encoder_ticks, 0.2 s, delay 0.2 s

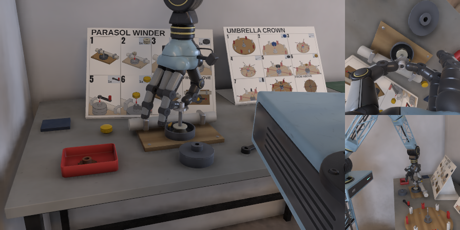R joints -6 37 37 119 -38 36 -66, 515 329 876, 0 0 -100, -72 70 0, 15, tips 0 -21 157, 30 95 176, 0 17 159, -30 95 176. Torso joints 488. Camera -230 354 1139, 93 -1 -36, 0 -100 2
1983,2470,2471,3403,1611,2458,1292,15,0,-21,157,30,95,176,0,17,159,-30,95,176,488

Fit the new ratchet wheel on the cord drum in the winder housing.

1976,2477,2463,3403,1604,2451,1298,1,0,-18,155,30,95,176,0,11,157,-30,96,176,488
